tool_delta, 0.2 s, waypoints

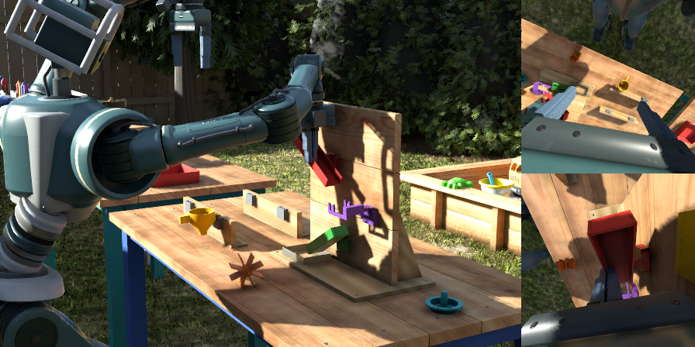R 115 317 1801, 3 100 2, 89 -3 46, 2. L -165 96 1851, 0 100 0, -61 0 80, 110. Base. Camera 594, 0 19 98, 100 1 0

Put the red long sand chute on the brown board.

R500500502500499500514 L500500500 B500500500
